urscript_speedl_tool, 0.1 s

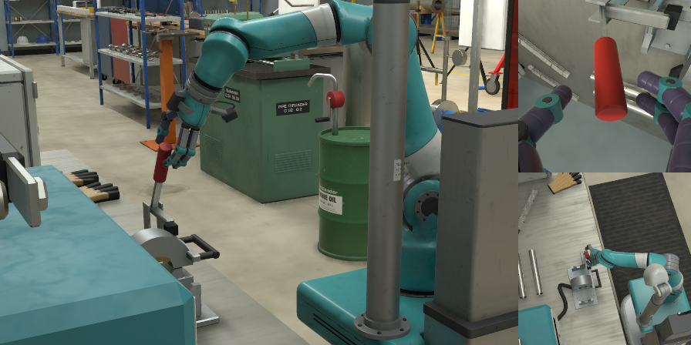R -167 304 1336, -51 82 25, 39 48 -78, 50, tips 0 -33 122, 10 31 123, -10 31 123. Camera 1433, 0 25 97, 100 1 0

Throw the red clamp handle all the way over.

speedl(in_tool([-0.008, 0.023, 0.002, 0.00, 0.00, 0.00]), a=5)
rq_move(160)
set_thumb([0.000, -0.049, 0.000])
set_index([0.000, 0.060, 0.000])
set_middle([0.000, 0.060, 0.000])
